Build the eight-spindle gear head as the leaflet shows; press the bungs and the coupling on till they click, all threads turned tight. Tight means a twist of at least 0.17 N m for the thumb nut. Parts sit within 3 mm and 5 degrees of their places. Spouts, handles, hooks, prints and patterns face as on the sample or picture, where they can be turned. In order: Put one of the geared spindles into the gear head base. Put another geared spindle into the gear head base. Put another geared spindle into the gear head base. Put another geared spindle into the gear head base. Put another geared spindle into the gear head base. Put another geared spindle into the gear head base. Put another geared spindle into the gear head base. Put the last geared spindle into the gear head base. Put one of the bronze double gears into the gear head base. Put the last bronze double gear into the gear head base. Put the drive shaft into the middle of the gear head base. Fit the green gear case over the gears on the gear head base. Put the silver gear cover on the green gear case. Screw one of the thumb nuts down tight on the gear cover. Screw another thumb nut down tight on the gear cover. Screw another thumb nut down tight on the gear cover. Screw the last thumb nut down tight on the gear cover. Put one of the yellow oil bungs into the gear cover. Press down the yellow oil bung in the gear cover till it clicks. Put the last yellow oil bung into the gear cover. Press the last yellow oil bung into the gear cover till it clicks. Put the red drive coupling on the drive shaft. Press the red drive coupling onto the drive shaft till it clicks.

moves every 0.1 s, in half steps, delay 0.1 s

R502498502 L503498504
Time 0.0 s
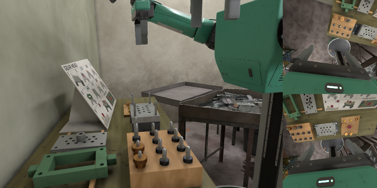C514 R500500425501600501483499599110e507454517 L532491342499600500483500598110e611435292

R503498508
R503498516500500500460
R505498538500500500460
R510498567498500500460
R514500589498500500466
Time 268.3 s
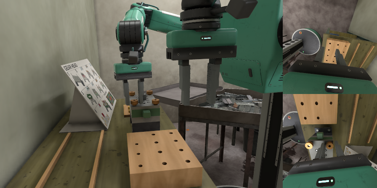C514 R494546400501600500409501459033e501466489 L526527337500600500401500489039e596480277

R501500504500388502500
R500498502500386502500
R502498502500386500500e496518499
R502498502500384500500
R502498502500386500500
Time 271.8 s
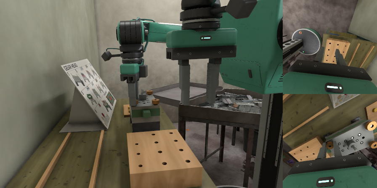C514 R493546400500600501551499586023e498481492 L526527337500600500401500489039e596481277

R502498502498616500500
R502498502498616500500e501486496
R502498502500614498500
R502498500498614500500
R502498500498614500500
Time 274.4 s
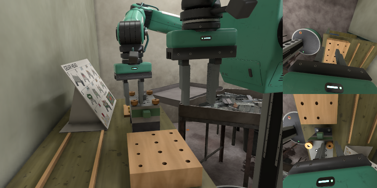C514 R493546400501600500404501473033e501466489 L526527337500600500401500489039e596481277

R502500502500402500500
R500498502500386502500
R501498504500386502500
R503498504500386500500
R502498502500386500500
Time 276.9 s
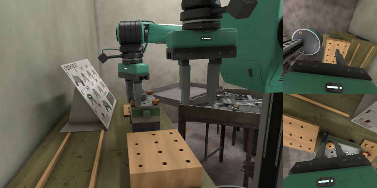C514 R493547400501600500429500571033e497484493 L526527337500600500401500489039e596481277

hold
hold
hold
R500498502500508500500
R500498502500548500500
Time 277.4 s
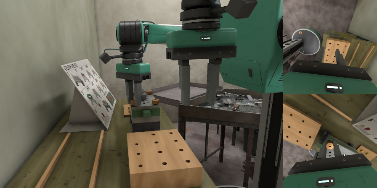C514 R494547400501600500429500570023e497484492 L526527337500600500401500489039e596481277

R500498502500592500500
R502498502500610500500
R502498502500614500500
R502498502500614500500e501488496
R502498502500614500500
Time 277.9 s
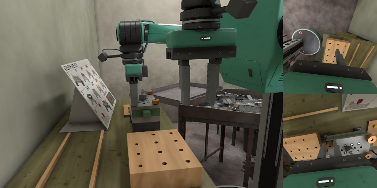C514 R493547400500600500521500598023e498482492 L526527337500600500401500489039e596481277

R502498502500616500500
R502498502500614500500
R502498502500614498500
R502498502500614498500e502488498
R502498502500614498500
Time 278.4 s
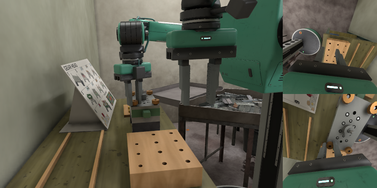C514 R494547400500600500593500537023e498479492 L526527337500600500401500489039e596480277

R502498502500616498500
R500498502500614498500
R500498500498614498500
R500498500498614498500
R500498500498616498500e503484495
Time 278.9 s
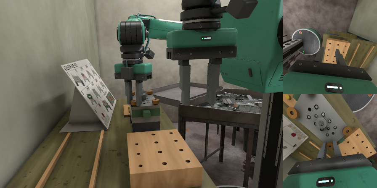C514 R494547400500600501568501427023e498476491 L526527337500600500401500489039e596480277

R500498502498616498500
R500498502498614500500
R500498502498614500500
R500498502498614500500
R500498502498614500500
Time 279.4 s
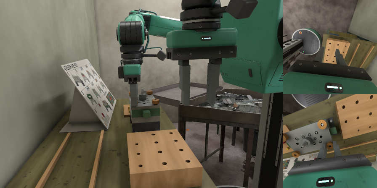C514 R494547400501600501467501406023e499471490 L526527337500600500401500489039e596481277

R500498502498616500500
R500498502498616500500
R500498502498606500500e505480493
R500498502498566500500
R500498502498524500510
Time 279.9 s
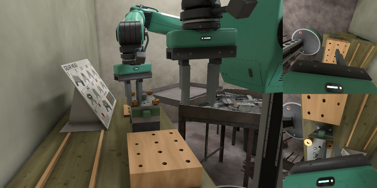C514 R494547400501600501404501471023e501467489 L526527337500600500401500489039e596480277

hold
hold
hold
hold
hold
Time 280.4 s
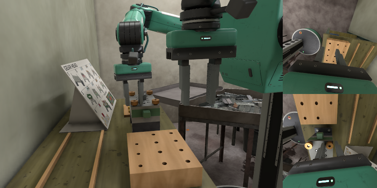C514 R493547400501600500404501473033e501466489 L526527337500600500401500489039e596480277

R503498504500450502500
R503498504500402502500
R502498502500388500500
R500500502500386500500
R500498502500386500500
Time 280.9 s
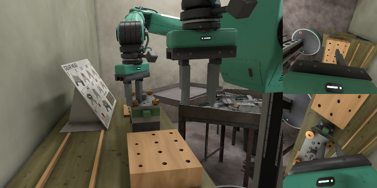C514 R493547400501600500452501412033e499471490 L526527337500600500401500489039e596480277

R502498502500386500500
R502498502498384500500
R502498502498386502500e498512500
R503500504500386502500
R502498502500386500500
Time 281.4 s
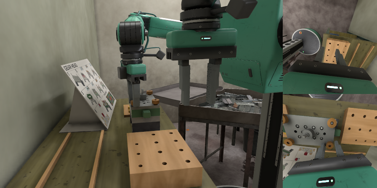C514 R494547400500600501556500417033e499475491 L526527337500600500401500489039e596481277

R500498502500386500500
R501498504500386500500
R503498504500386500500
R502498502498386500500
R502498502498386500500e498510502
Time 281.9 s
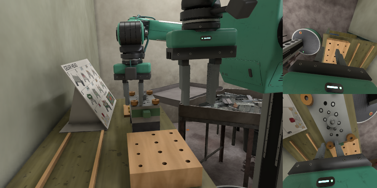C514 R494547400501600500598499521033e498480492 L526527337500600500401500489039e596481277

R502498502500386500500
R500500502500386502500
R500500502500386502500
R501498504500386500500
R503496504500384500500
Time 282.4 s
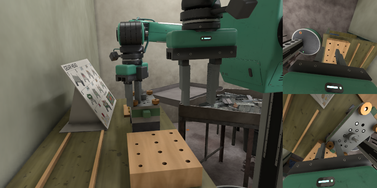C514 R493547400500600501537499593033e498482492 L526527337500600500401500489039e596480277

R502498502500384500500
R502500502500386500500e500508498
R502498502500386500500
R502496502500394500500
R502498502500434500500
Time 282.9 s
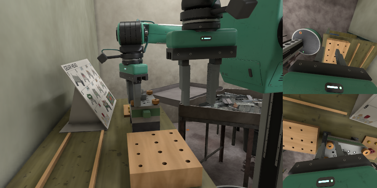C514 R494547400501600501432500573033e497484492 L526527337500600500401500489039e596481277

R501498504500478500467
hold
hold
hold
R500498502498508502500
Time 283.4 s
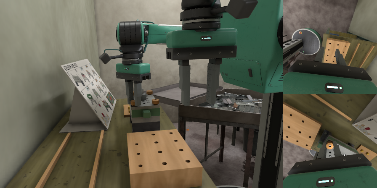C514 R494547400501600501429500571023e497485492 L526527337500600500401500489039e596481277

R500498502498544502500
R502498502500584500500
R502498502500604500500e501490496
R502498502500606500500
R502498502500606500500
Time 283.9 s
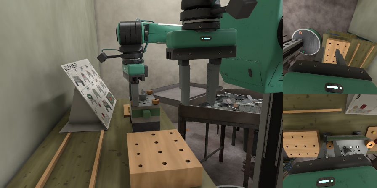C514 R493547400500600500505500600023e497483492 L526527337500600500401500489039e596481277

R502498502500606500500
R502498502500608500500
R502498502500606500500
R502498502500606500500e501488496
R502498502500608498500
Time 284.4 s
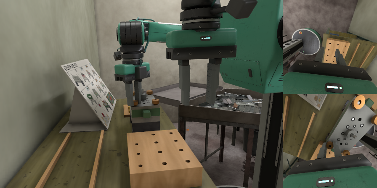C514 R494547400500600501588500548023e498481492 L526527337500600500401500489039e596481277

R502498502500608498500
R500498502500606498500
R500498502500606498500
R500498502498608498500
R500498502498608500500e503484493
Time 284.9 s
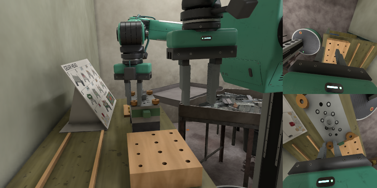C514 R494547400500600501587500450023e498478492 L526527337500600500401500489039e596480277

R500500502498606498500
R500500500498606498500
R500500502498606500500
R500500502498606500500
R500498502498606500500
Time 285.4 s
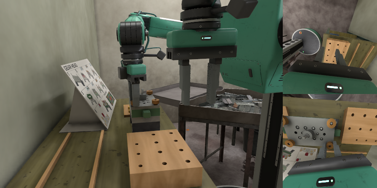C514 R494547400500600501514501401023e499474491 L526527337500600500401500489039e596481277

R500498502498596500500
R500498502498582500500
R500498502498548500500
R500498502498516500500
hold
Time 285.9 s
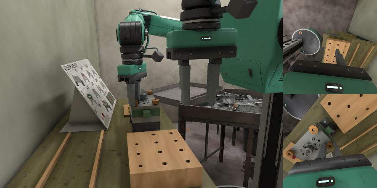C514 R494547400501600501458501409023e499472490 L526527337500600500401500489039e596481277

hold
R500498502498502500513
hold
hold
hold
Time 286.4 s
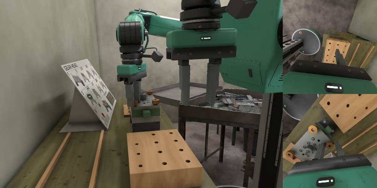C514 R493547400501600500457500410036e499472491 L526527337500600500401500489039e596481277

R502492502
R502482502
R501466506500494500491
R500448514500480500500e506472511
R499448529500458500500
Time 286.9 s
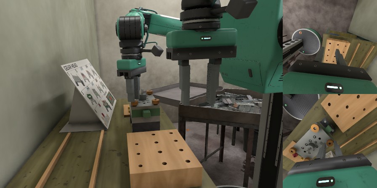C514 R493540401501600500463500407027e500468492 L526527337500600501401500489039e596481277

R497466543500432500500
R495484552500412500500
R492494558500402500500
R492498558500398500500
R494500560500398502500
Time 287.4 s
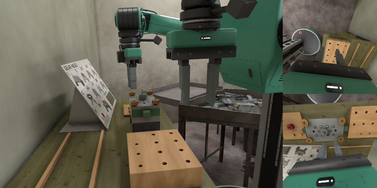C514 R491536416501600500551500414027e500470506 L526527337500600500401500489039e596481277

R494498560500396502500
R494498560500396500500e505514554
R494502560502398500500e507512552
R492502558500398500500e509514551
R492514558500396500500
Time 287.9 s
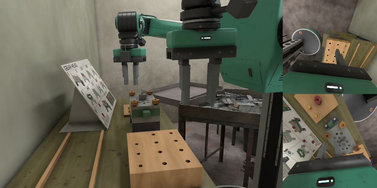C514 R489536432501600500600499495027e502474522 L526527337500600501401500489039e596481277

R492532560500398500500
R494552560500398500500
R492566558500396502500
R494576558500396502500e514540546
R494576558500398500500e515534540
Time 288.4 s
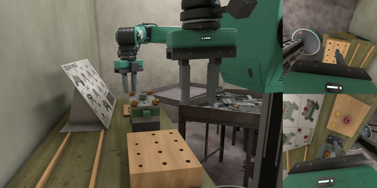C514 R487553447500600500560500580027e505485537 L526527337500600500401500489039e596481277

R493570554502406500500
R494560548500418502500
R496544533500440500500
R499524518500466500500
R501508508500486500500
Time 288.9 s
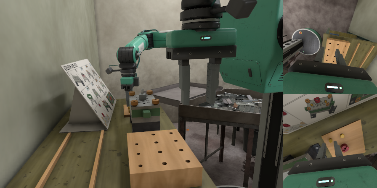C514 R486566457500600500507500600027e509492545 L526527337500600500401500489039e596481277

hold
hold
R500498502
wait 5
R502498500
hold
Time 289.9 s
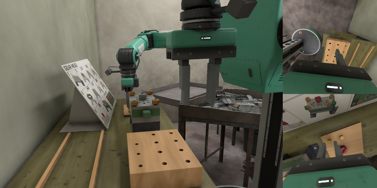C514 R486566457501600500507500600027e509492545 L526527337500600500401500489039e596481277

R502498500
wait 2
R502504502
R502512502
R502524502
R502530502
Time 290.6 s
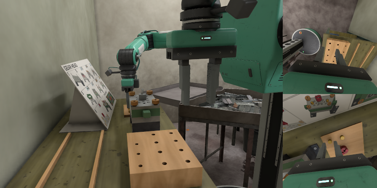C514 R486568456501600500507500600027e509493544 L526527337500600500401500489039e596481277

R502524502
R500512502500500502473
R502504502
hold
hold
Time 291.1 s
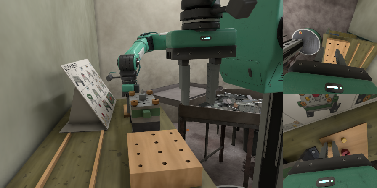C514 R486572456500600501507499600013e509495544 L526527337500600500401500489039e596481277

R500498502
R500490502
R502476502
R502450502
R502428500
